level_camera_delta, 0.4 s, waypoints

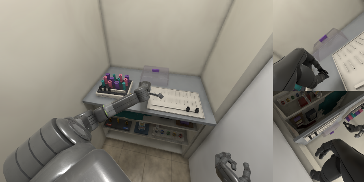R 388 495 157, 78 0 63, -57 42 71, 37, tips 15 20 124, 23 73 126, 7 73 125, -10 40 66, -21 39 60. L 74 536 615, 4 90 43, -21 43 -88, 3, tips 15 -34 124, 16 -59 125, 6 -45 63, -10 -43 56, -22 -41 51. Base. Head 44 41. Camera 657, 0 65 76, 100 0 0

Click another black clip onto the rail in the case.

R500500500500500500501t500500500i500501500m500500500r500500500l500500499 L352485543507497508497t502482494i502516494m500500500r500500500l500500500 B500500500
